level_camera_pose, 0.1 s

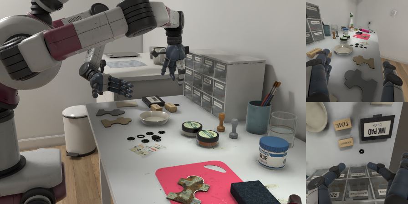R 95 262 1141, 7 100 2, -29 0 96, 52, tips 0 -38 141, 23 102 129, 0 32 138, -23 102 129. L -156 297 1076, 55 18 -81, -82 -4 -57, 126, tips 0 76 145, 23 -74 147, 0 -74 147, -23 -74 147. Camera 1128, 0 30 95, 100 0 0
R524565535507600502471500596052t500500500i500500500m500500500r500500500 L461574519555518419418496443126t500500500i500500500m500500500r500500500

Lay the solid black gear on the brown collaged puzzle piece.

R525572539503600501470500595040t500503497i500498502m500498499r500498502 L461574519555518419418495443126
